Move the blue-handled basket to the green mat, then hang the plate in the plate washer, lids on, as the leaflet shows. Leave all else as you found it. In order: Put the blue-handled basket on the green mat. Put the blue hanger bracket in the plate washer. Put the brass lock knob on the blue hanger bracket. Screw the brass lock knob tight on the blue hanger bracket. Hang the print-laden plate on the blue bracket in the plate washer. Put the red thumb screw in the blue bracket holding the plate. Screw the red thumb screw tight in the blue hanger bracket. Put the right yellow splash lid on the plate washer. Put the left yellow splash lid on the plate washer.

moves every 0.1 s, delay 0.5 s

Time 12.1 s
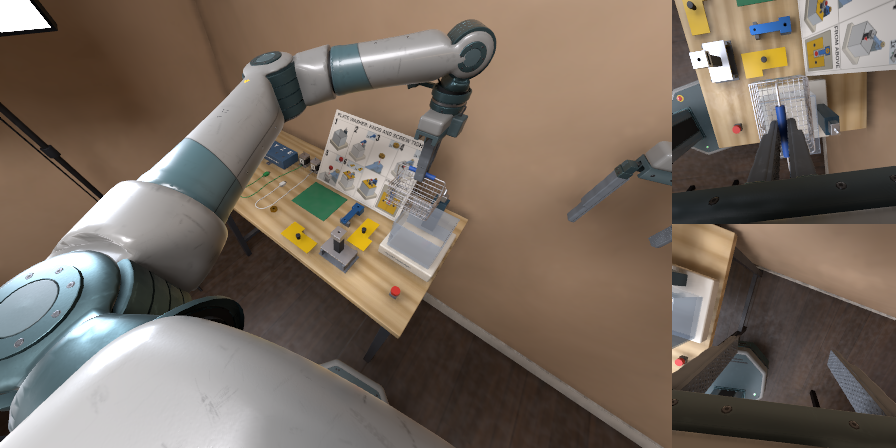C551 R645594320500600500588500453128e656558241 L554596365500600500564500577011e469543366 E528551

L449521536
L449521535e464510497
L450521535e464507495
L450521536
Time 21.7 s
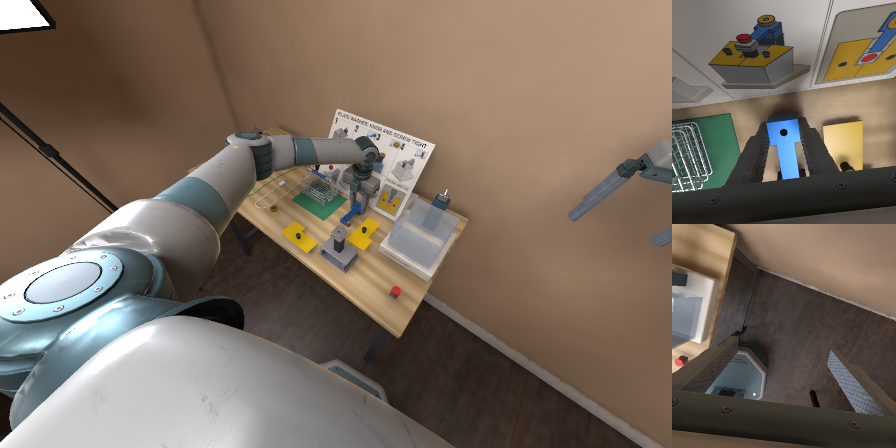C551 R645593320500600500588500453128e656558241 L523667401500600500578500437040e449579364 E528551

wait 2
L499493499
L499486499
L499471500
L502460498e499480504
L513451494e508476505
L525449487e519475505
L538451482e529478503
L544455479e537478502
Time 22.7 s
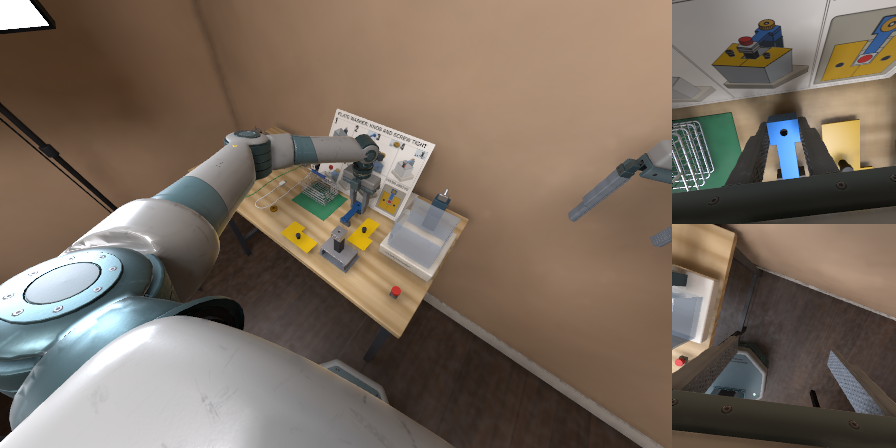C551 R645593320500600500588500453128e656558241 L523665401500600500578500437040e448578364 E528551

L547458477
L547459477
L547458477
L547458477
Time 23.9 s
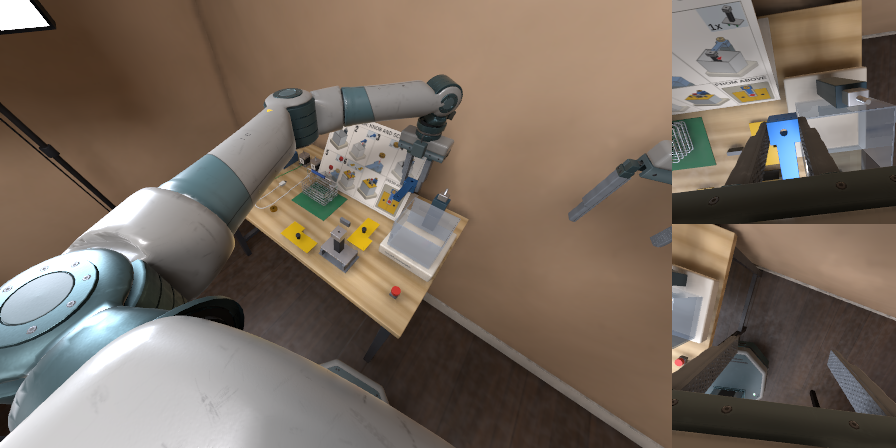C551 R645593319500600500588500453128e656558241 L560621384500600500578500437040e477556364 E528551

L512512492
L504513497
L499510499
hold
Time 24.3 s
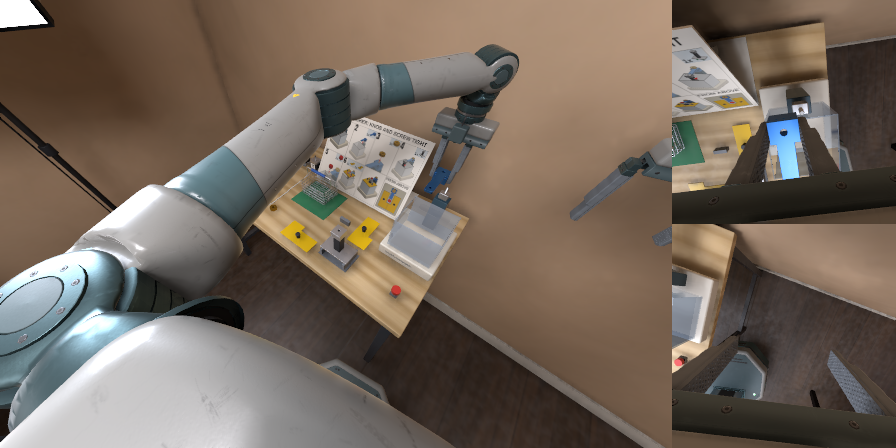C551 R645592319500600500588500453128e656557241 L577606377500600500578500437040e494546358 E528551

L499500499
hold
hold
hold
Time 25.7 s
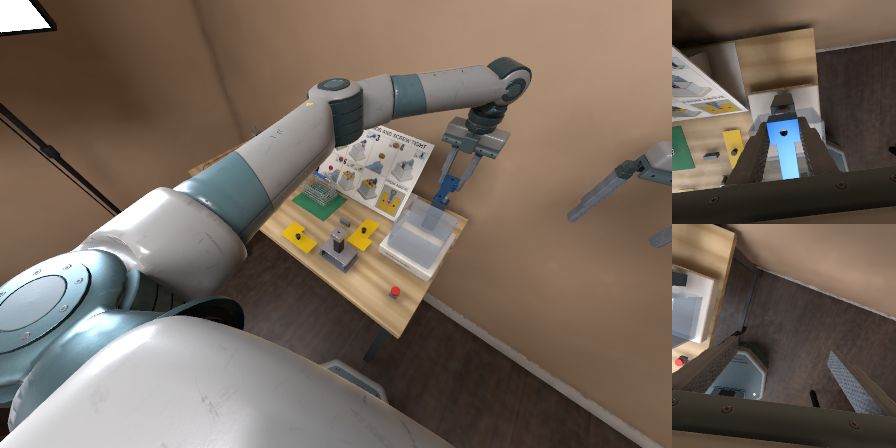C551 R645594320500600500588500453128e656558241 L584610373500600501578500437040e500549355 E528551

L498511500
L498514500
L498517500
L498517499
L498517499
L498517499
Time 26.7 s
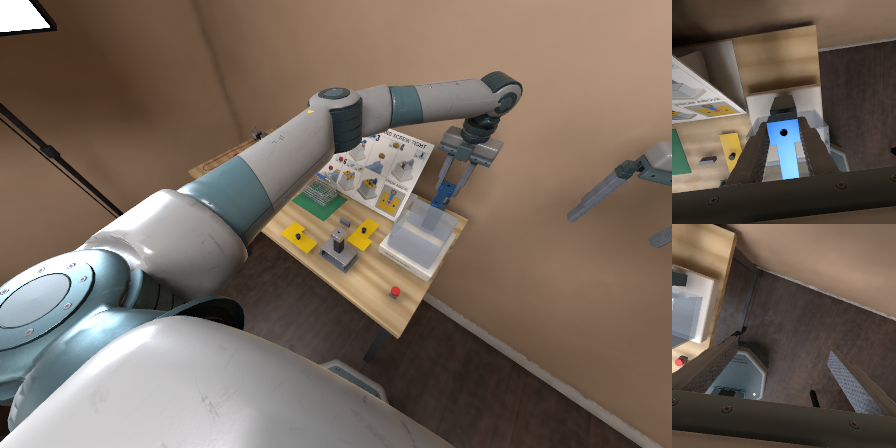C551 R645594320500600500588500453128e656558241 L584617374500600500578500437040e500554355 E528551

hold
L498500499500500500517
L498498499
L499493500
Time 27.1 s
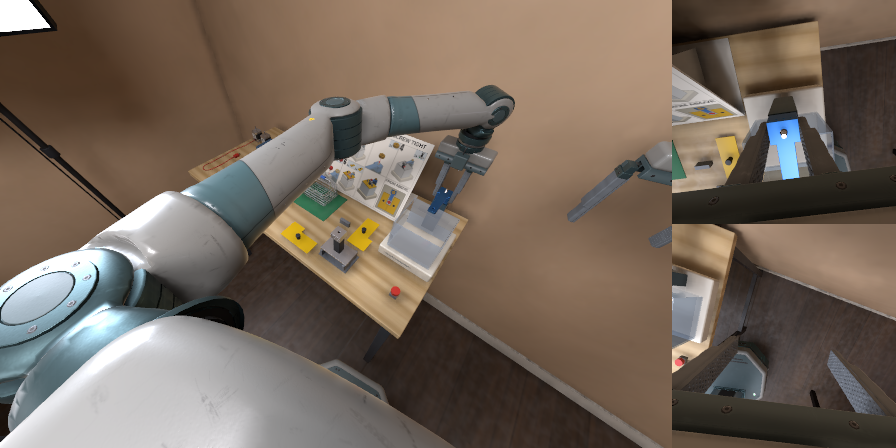C551 R645594320500600500588500453128e656558241 L584623374500600500577500437040e500557355 E528551

L499484500500500500488
L499471499e505482498
Re499500503 L496460499500499500500e502476499
L485457501500496500500e491477505
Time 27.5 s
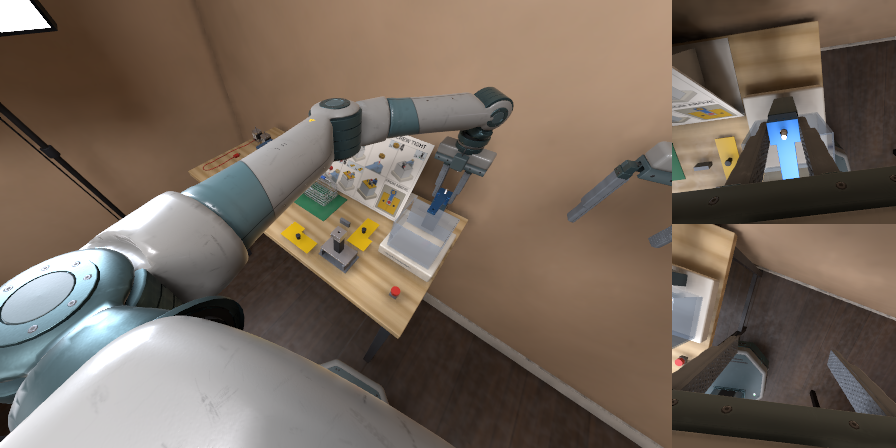C551 R645594320500600500588500453128e656558241 L584623374500600500578500437048e500557355 E528551

L470464505500493500500e476482512
Re498504505 L454483509500492500500
L443502511499492500500
L437516511499492500500e442515521
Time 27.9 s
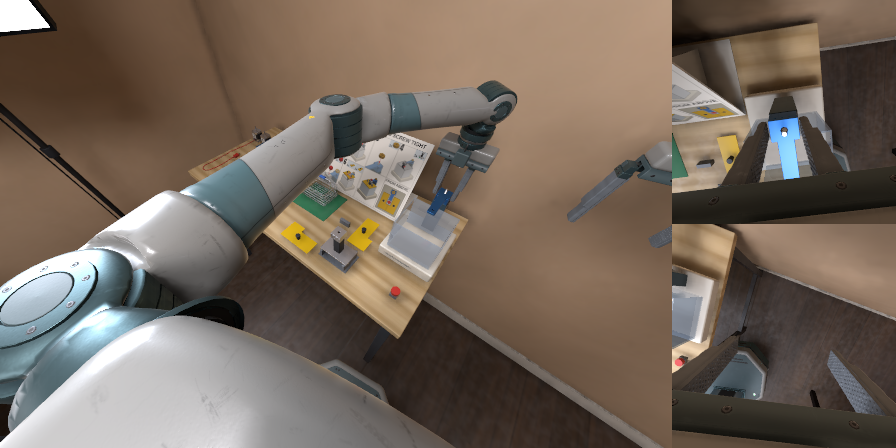C551 R645594320500600500588500453128e656558241 L584619374500600500578500437045e500555355 E528551

L436519512499492500500e440512518
L435520511500492500500
L436520511499493501500
L436520511499493501500
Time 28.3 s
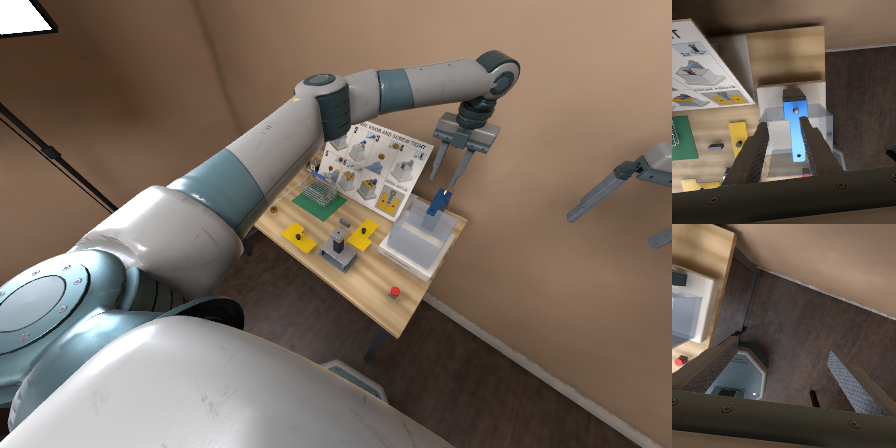C551 R645595320500600500588500453128e655558241 L576607375500600501582500442045e492548359 E528551

L436521512499493501500
L436521512500492500500
L436520512500492500500e442511497
L436520511500492500500e445508495
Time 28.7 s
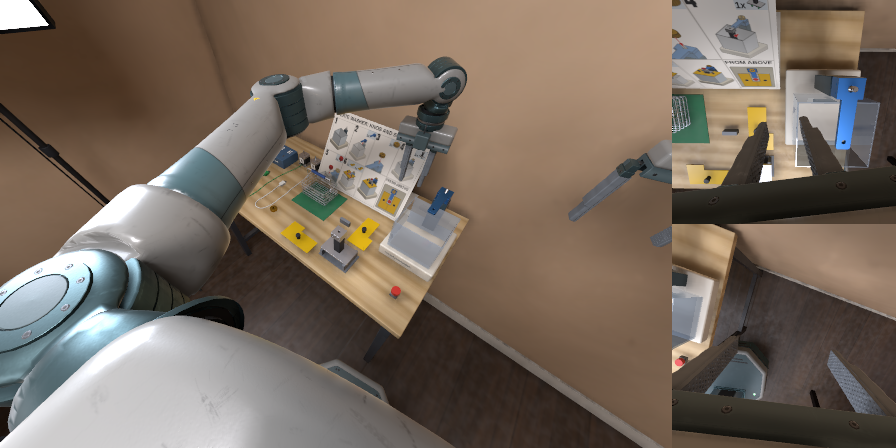C551 R645593319500600500588500453128e656558241 L554612379501600501587500450045e469551366 E528551

L436520511499493501500
L437522511499493500500
L437520512499493500500
L437520512500492500500
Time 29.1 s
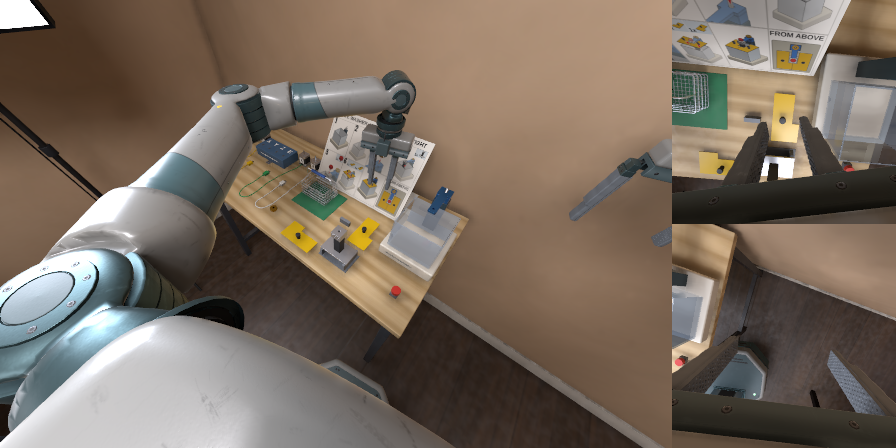C551 R645593320500600500588500453128e656558241 L535618383500600501590500457045e448556367 E528551

L437520511500492501500
L437521511500493501500e455505482
L437520511500493500500e457502481
L437520511500493500500e459501480
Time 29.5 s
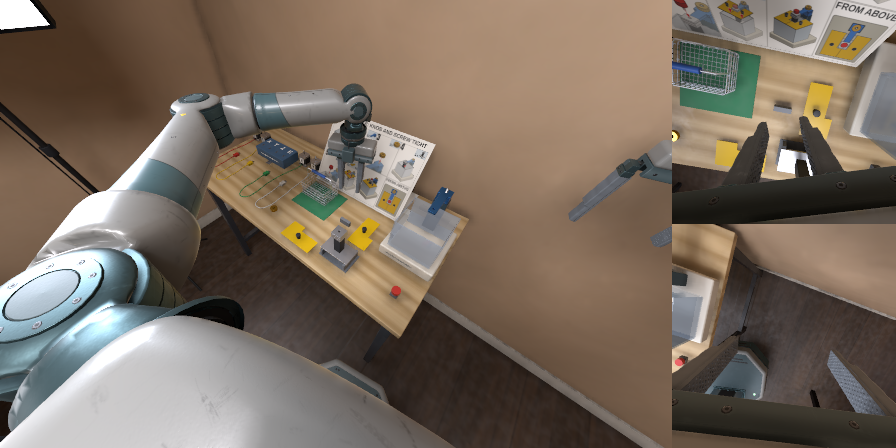C551 R645593320500600500588500453128e656558241 L510627388500600500594500467045e427560365 E528551

L437520511500492500500e461502479
L437520511500492500500e464501479
L437521511500492500500
L438520512501493500500
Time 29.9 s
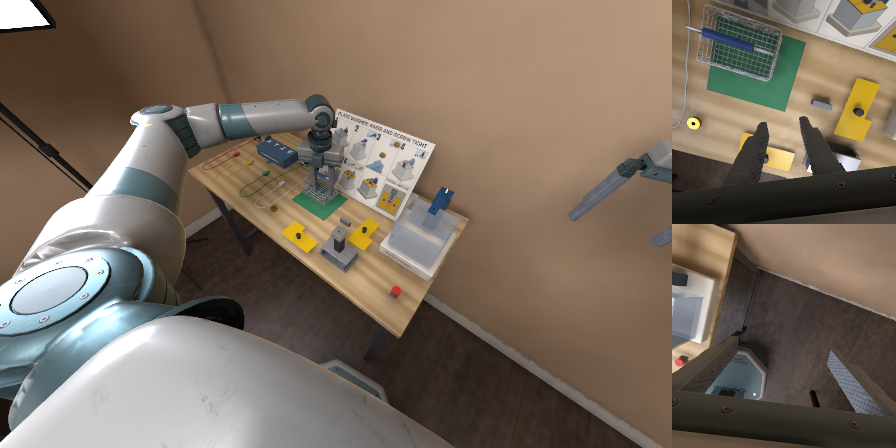C551 R645593320500600500588500453128e656558241 L488635393500600500597500476045e409563359 E528551

L439520511501493501500
L446521510501494501500
L456522507500495501500
L474520504500497500500
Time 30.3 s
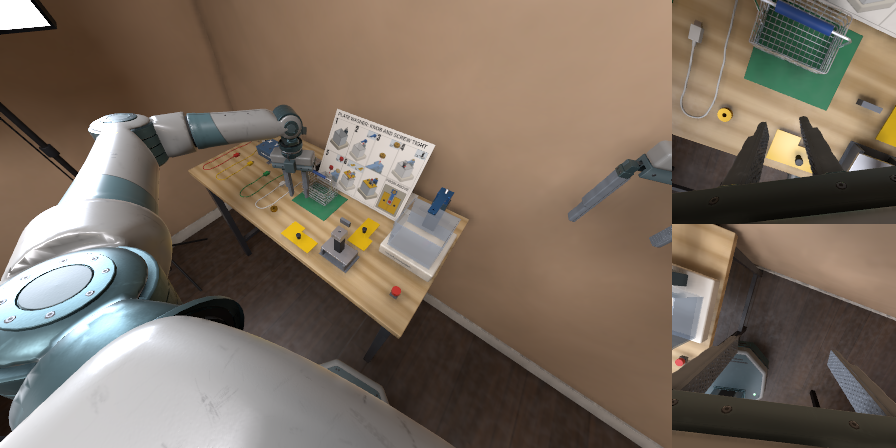C551 R645593320500600500588500453128e656558241 L468642397500600500599500484045e394563351 E528551

L488517501
L497510500
hold
hold
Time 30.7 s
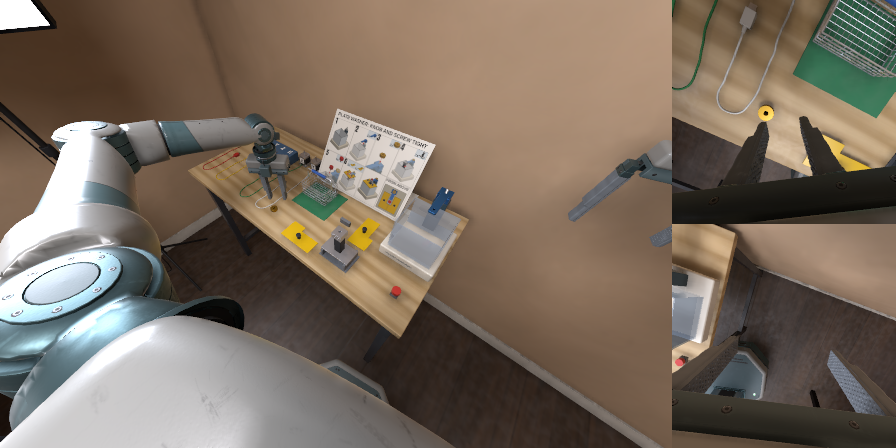C551 R645593320500600500588500453128e656558242 L446649401500600500600500493045e384563344 E528551

hold
hold
hold
L502498499
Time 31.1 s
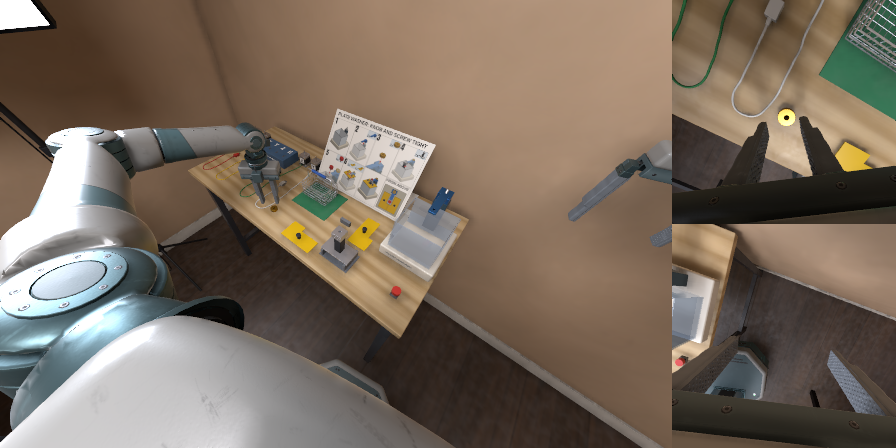C551 R645593320500600500588500453128e656558242 L437657403500600500600500496045e382565342 E528551

L503498498
hold
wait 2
L500504499
L500510500
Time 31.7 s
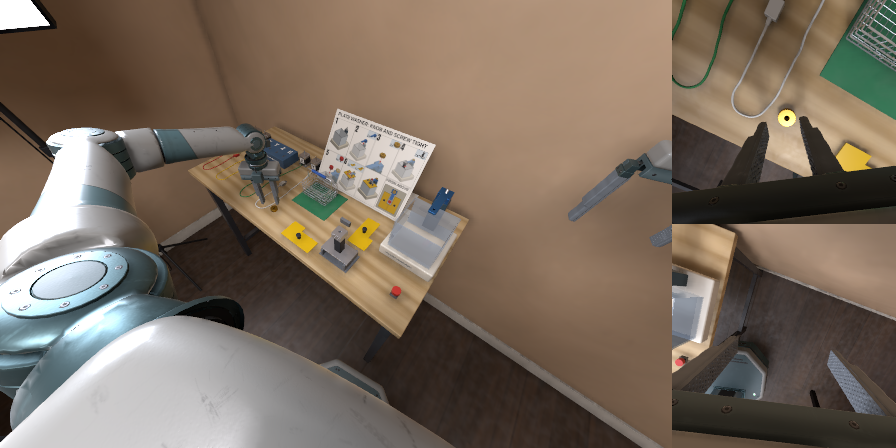C551 R645593320500600500588500453128e656558242 L437658403500600500600500496045e382565342 E528551

L501519500
L501524500
L501523499
L501517499
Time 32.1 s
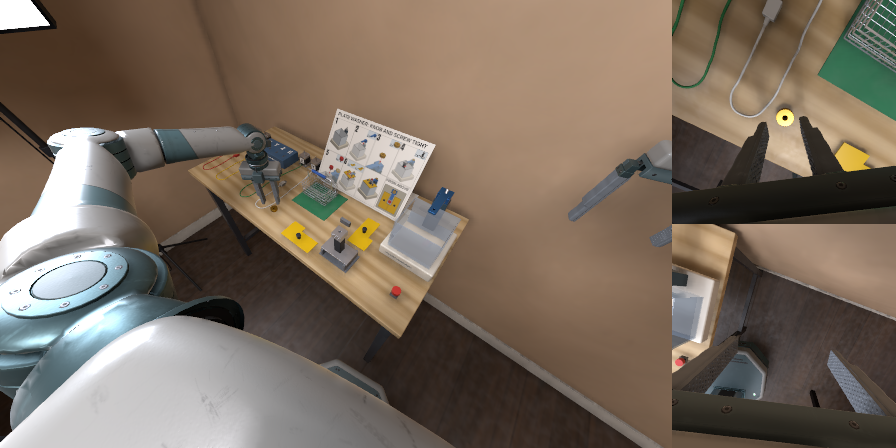C551 R645593320500600500588500453128e656558242 L438657403500600500600500496045e382565342 E528551

L500509499
hold
L500500499
L500499499500500500460
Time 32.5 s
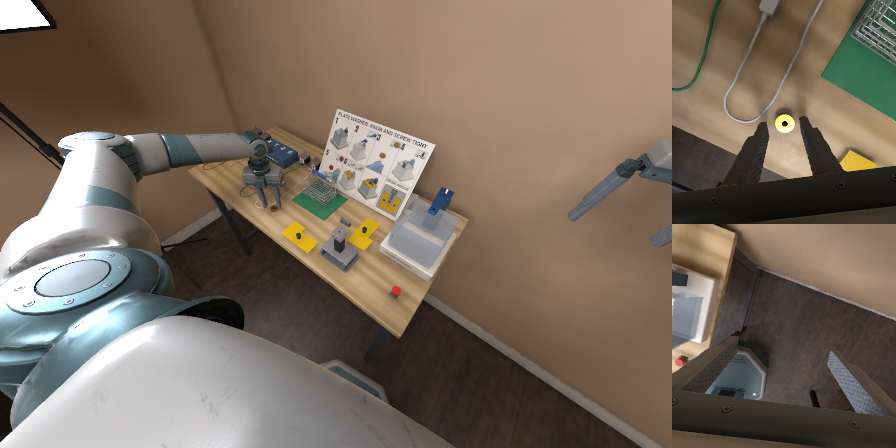C551 R645593320500600500588500453128e656558242 L438664403500600500600500496045e384568343 E528551

L500499499500500500460
L500499499500500500471
hold
hold
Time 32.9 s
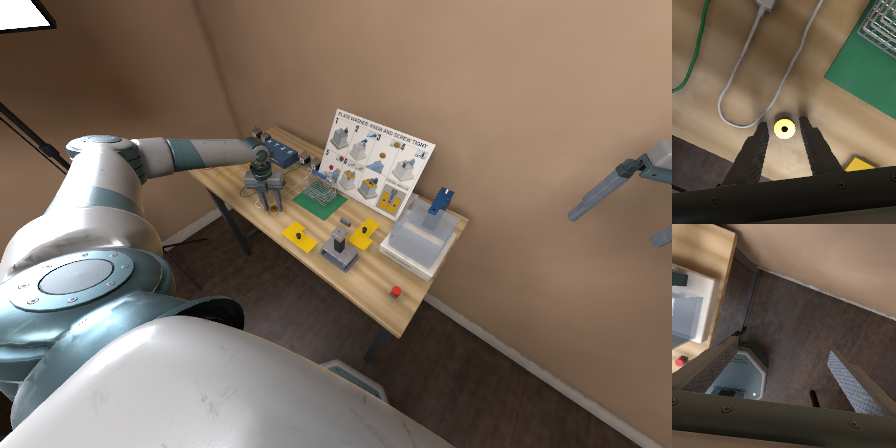C551 R645593320500600500588500453128e656558242 L438668403500600500600500496045e385570343 E528551

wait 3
L501493499
L501486499
L501472499e497488500
L503461498e496483500
L514453496500501500500
L529453493500503500500
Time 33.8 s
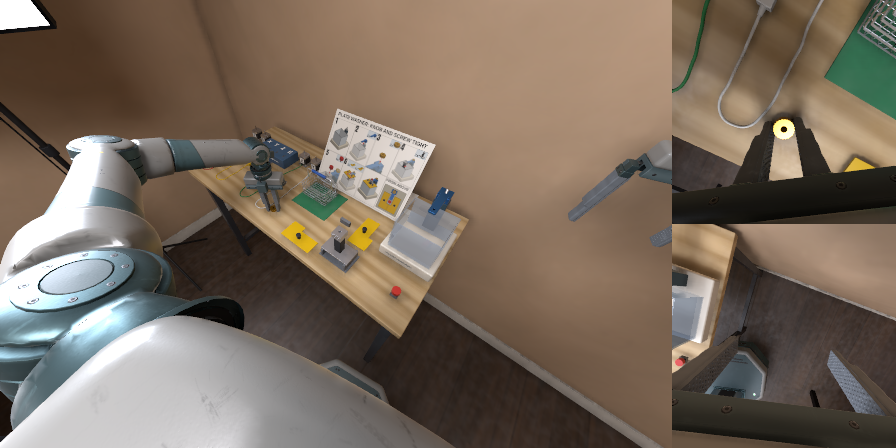C551 R645593320500600500588500453128e656558242 L438668403500600500600500496029e385570343 E528551

L544462490500506501500
L555471488500507501500
L561478487500508500500
L562480486500508500500
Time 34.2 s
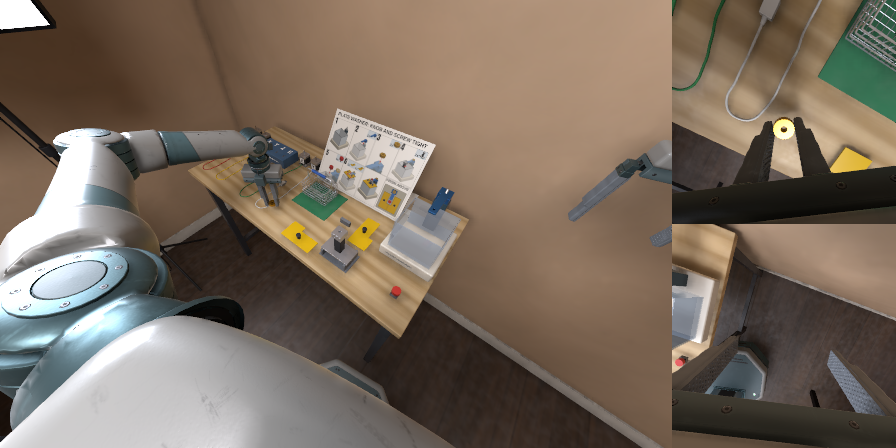C551 R645593320500600500588500453128e656558242 L439658403500600500600500496029e383566343 E528551

L562480486500508499500
L561480486499508500500e542497524
L561481486499508500500
L562481487500508500500
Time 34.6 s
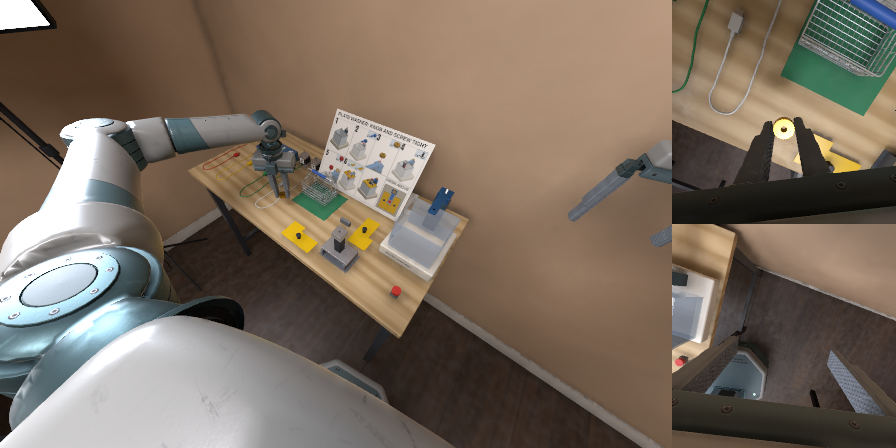C551 R645593320500600500588500453128e656558242 L454646400500600501599501490029e387563346 E528551

L562481486500508499500
L562480486500508499500
L561480486500508499500
L561480487500508500500e554494515
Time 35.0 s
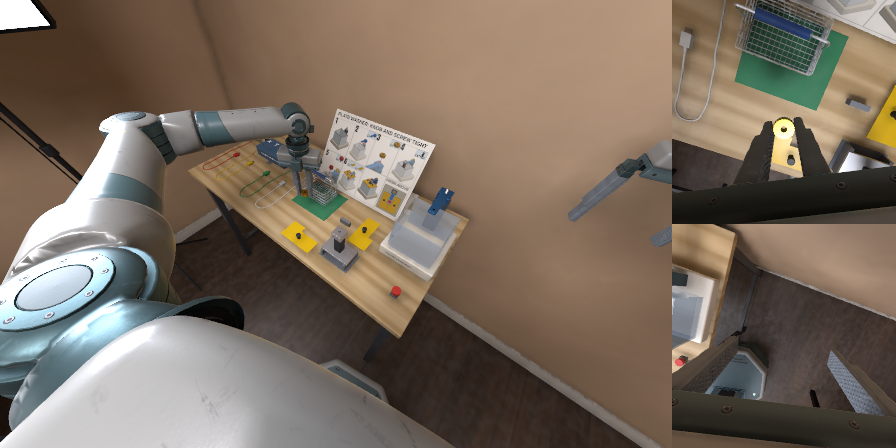C551 R645593320500600500588500453128e656558242 L476639395500600500598500480029e399563354 E528551

L561481487500507500500e556493513
L562481486500508500500e559491511
L561481486501508500500
L561480486501508499500
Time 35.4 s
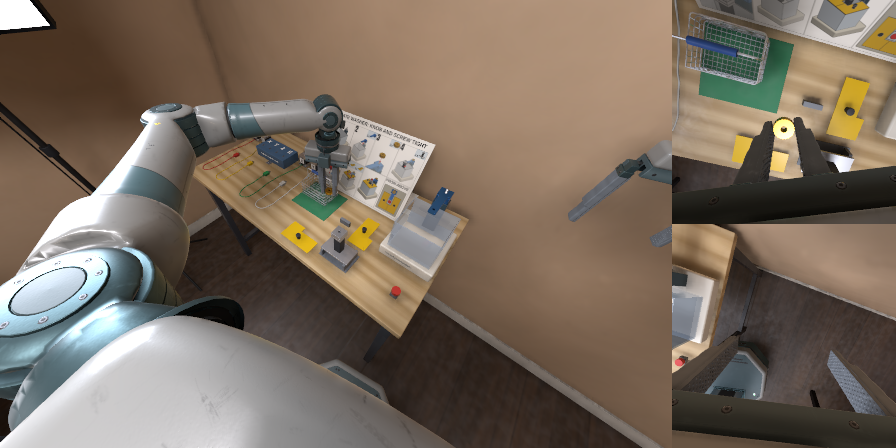C551 R645593320500600500588500453128e656558241 L498633391500600500595500470029e415562361 E528551

L561480487501508499500
L561480487500508499500
L560480487500508500500
L561480486500508500500e564486493
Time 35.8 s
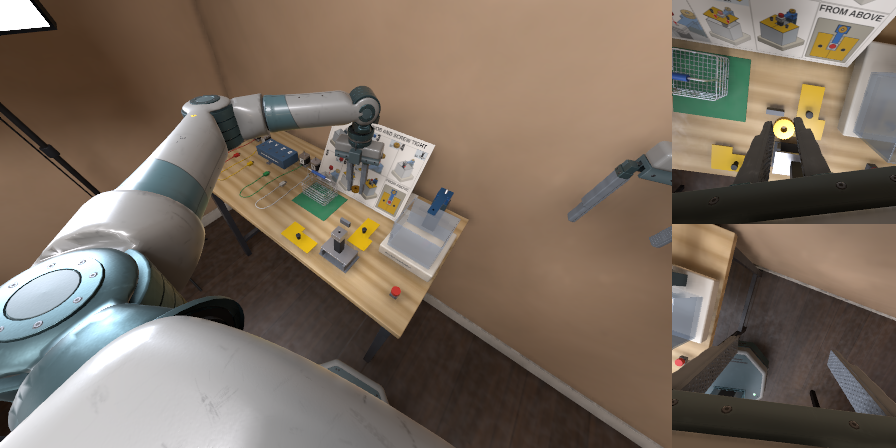C551 R645594320500600500588500453128e656558241 L520627386500600500592500461029e435560366 E528551

Re499500503 L561480486501507499500
L560481486501508499500
L560479487501508499500
L559481487501508499500
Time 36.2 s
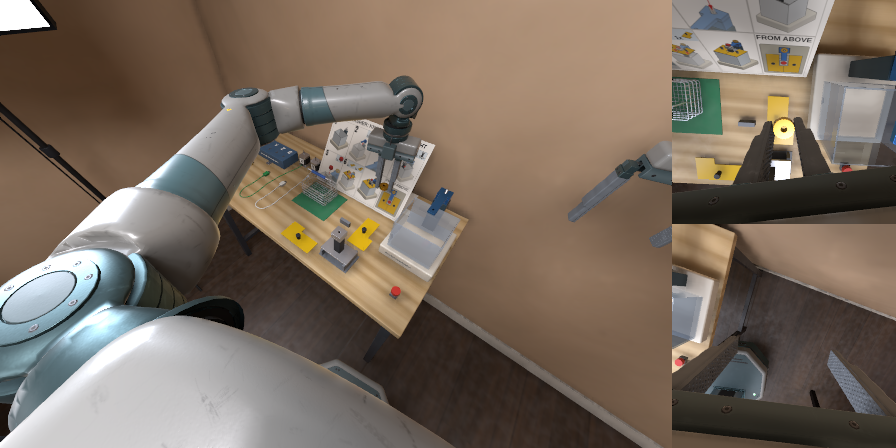C551 R645594320500600500588500453128e656558241 L542620382500600500588500452029e455557367 E528551

L554484488501507499500
L545490490501506499500
L528499493
L512506497
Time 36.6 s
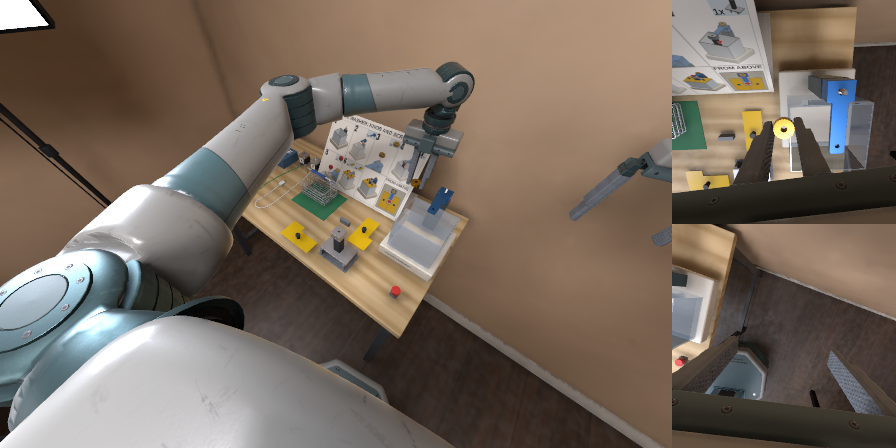C551 R645593320500600500588500453128e655557241 L561613378500600500584500445029e477551364 E528551

L502507499
L498504500
hold
hold
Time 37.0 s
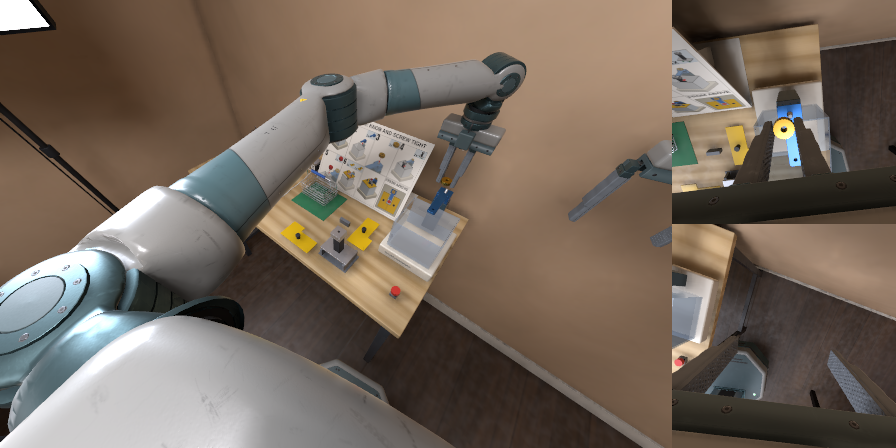C551 R645593320500600500588500453128e655558241 L582608374500600500578500437029e497548357 E528551

hold
hold
L498499500499500501500
L496499500
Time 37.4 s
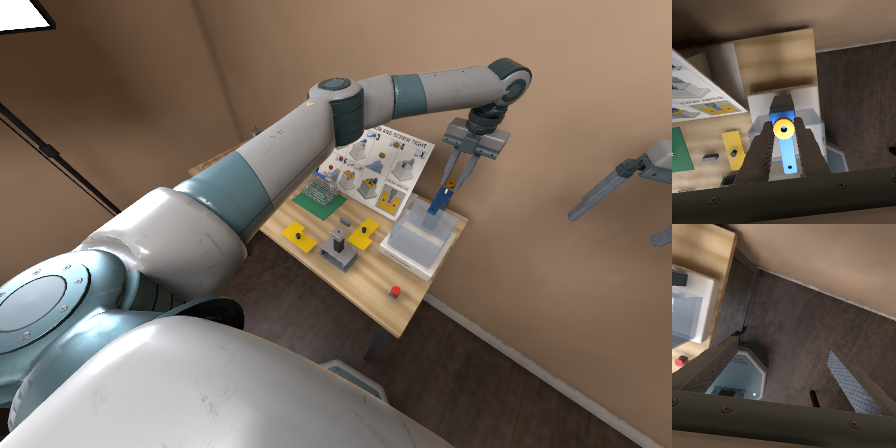C551 R645593320500600500588500453128e656558241 L585610373501600501577500437029e501549355 E528551

hold
hold
hold
L498501500
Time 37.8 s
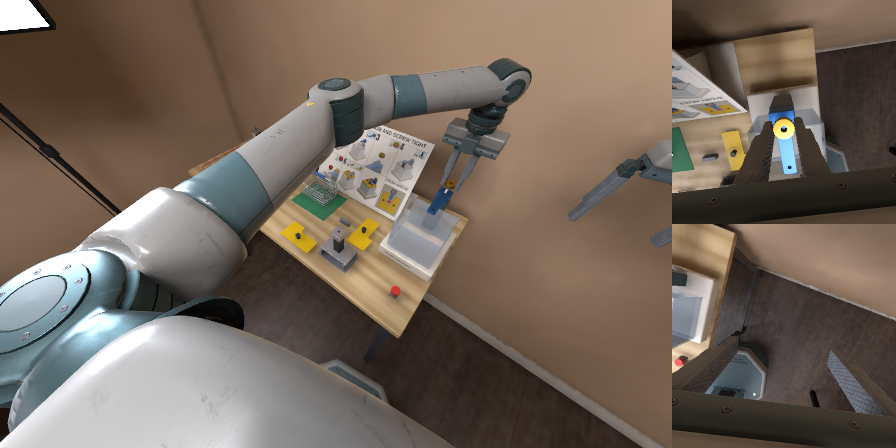C551 R645593320500600500588500453128e655558241 L584611373501600501577500437029e500549355 E528551

L499502500
L499504500
L499505499
L498506499
L498506499
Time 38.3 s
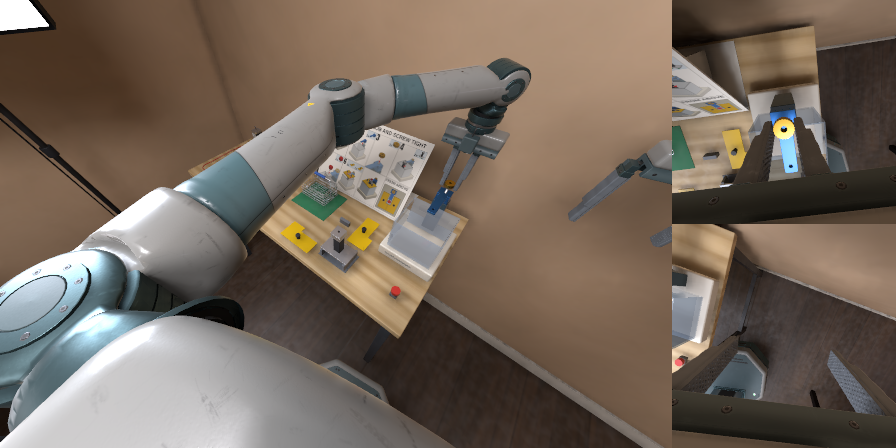C551 R645593320500600500588500453128e656558241 L584611373500600500577500437029e501549355 E528551

L498507500
L498507499
L498505499
hold
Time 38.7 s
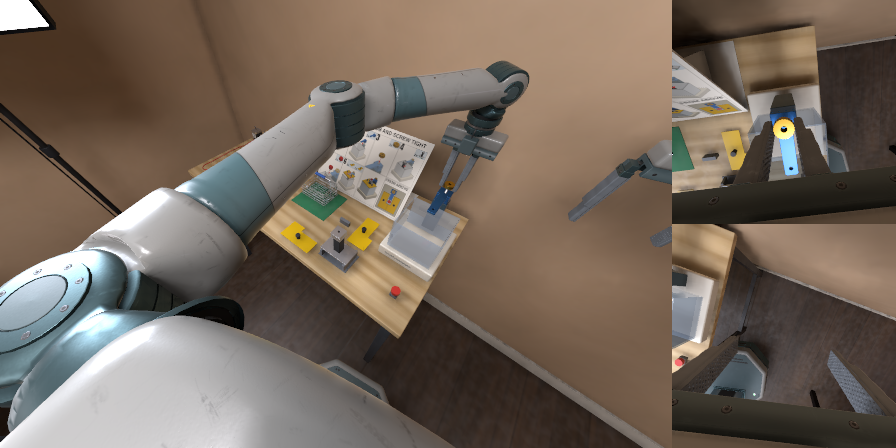C551 R645593320500600500588500453128e655558241 L584612374500600500577500437029e501550355 E528551

hold
L498502500500523500500
L498502500500546500500
L498502500500562499500e502499500
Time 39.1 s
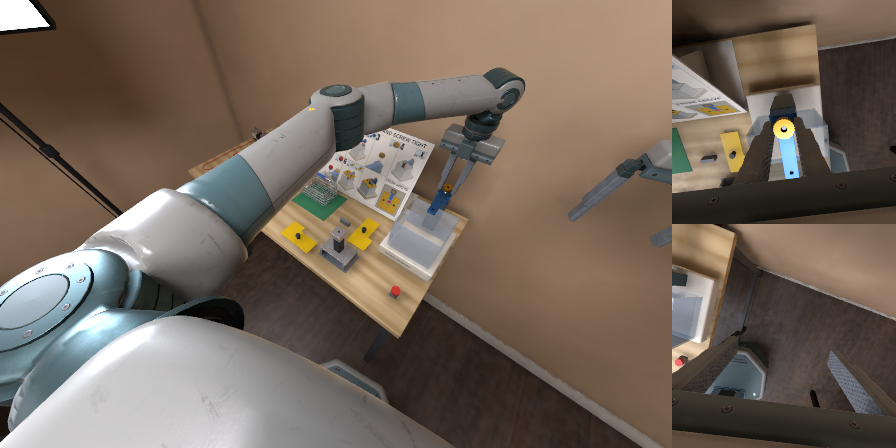C551 R645593320500600500588500453128e656558241 L584615374499600500577500437029e501552355 E528551

L498502499500566499500
L499502499500567500500
L499502499500567500500
L499502499500567500500e503500498
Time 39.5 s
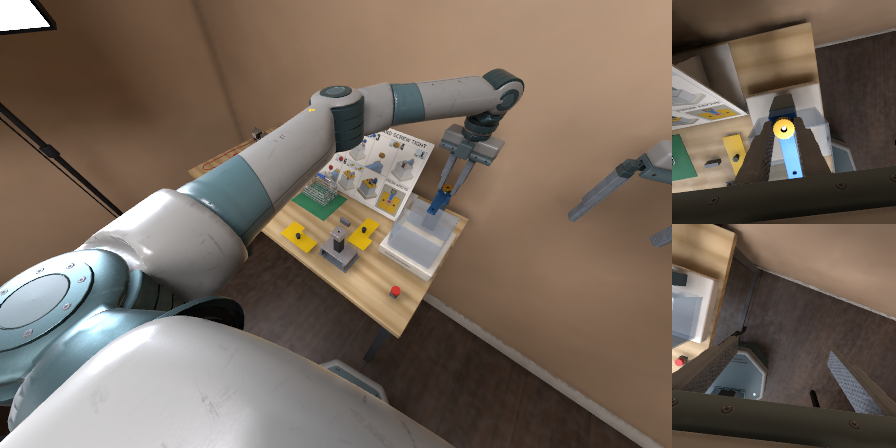C551 R645593320500600500588500453128e656558242 L584615374500600500568500426029e501552355 E528551

L498502499500568500500
L498502499500568500500
L498502499500568500500
L498502498500567500500
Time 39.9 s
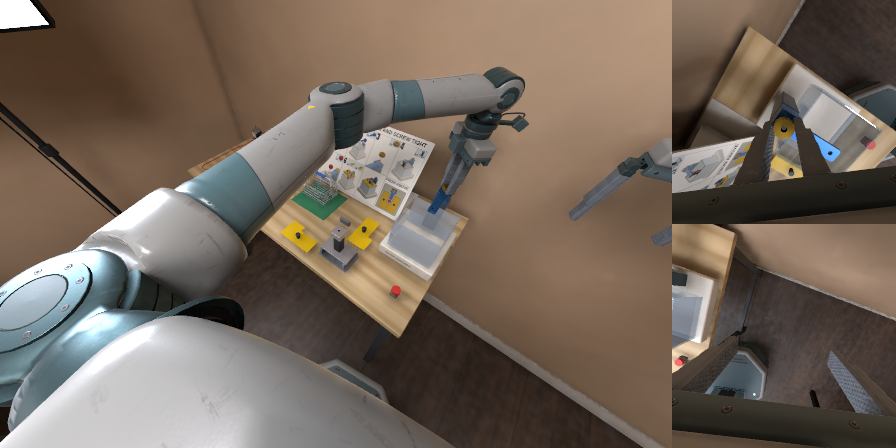C551 R645593320500600500588500453128e656557242 L584614374500600500505500400029e501551355 E528551

L498502498500567500500e502500499
L498502498500567500500
L498502498500568500500
L498502498500568500500
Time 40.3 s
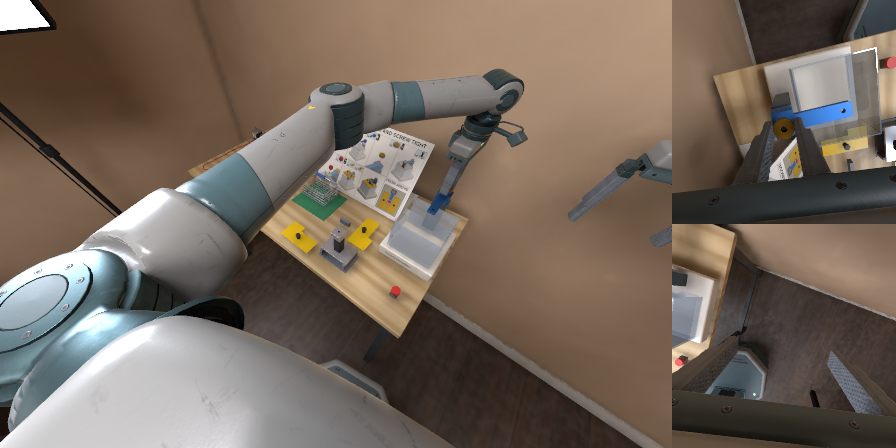C551 R645593320500600500588500453128e656558242 L584615374500600500423500436029e501551355 E528551

L498502498499568500500e504502498
L497502498499567500500
L497502498500564500500
L497502498500545500500
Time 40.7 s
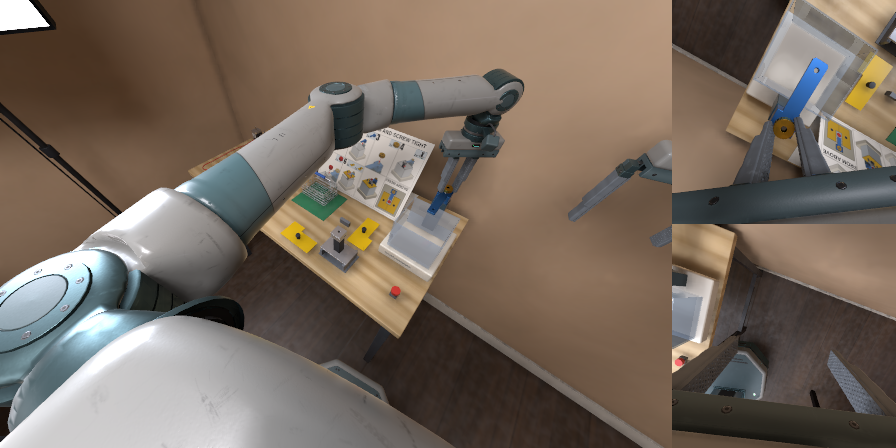C551 R645593320500600500588500453128e656558241 L584615374500600500400500502029e500551355 E528551

hold
hold
hold
hold
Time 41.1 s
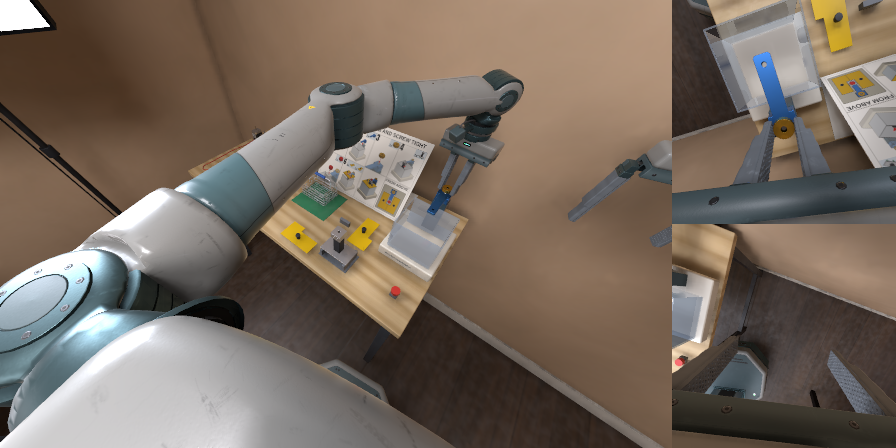C551 R645594320500600500588500453128e655558241 L584615374500600500442500581029e500551355 E528551

L497502499500501501515
L497502499500501501510
hold
hold
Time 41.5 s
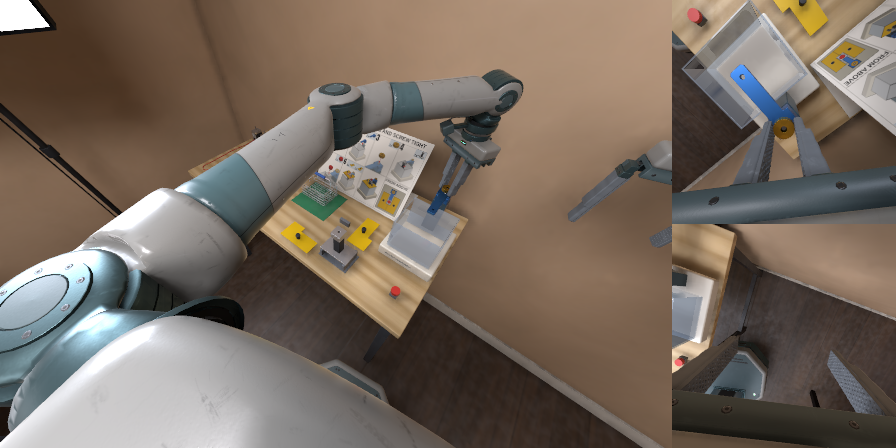C551 R645594320500600500588500453128e655558241 L584615374501600500467500595029e500551355 E528551

L498498499500487500500
L498499499500465500500e504500498
L499499499500445499500
L499499499500436499500
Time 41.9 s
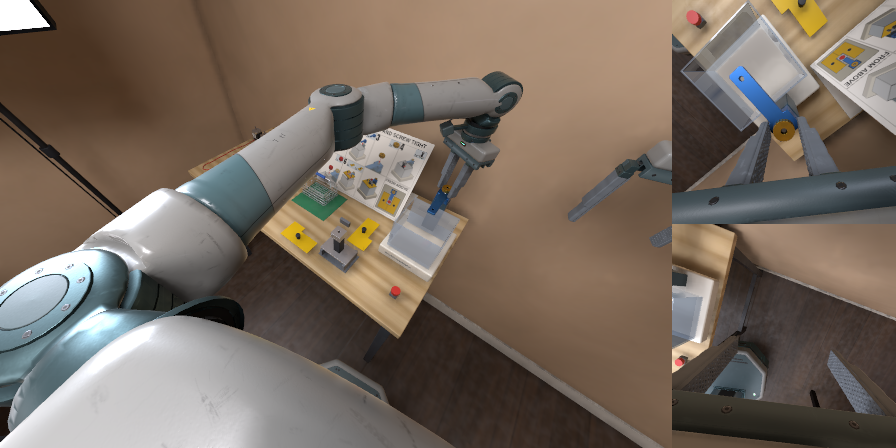C551 R645594320500600500588500453128e656558241 L584616374500600500468500595039e500551355 E528551

L499498499500433500500e503500498
L498499499500432500500
L498498500500432500500
L498499499500432500500
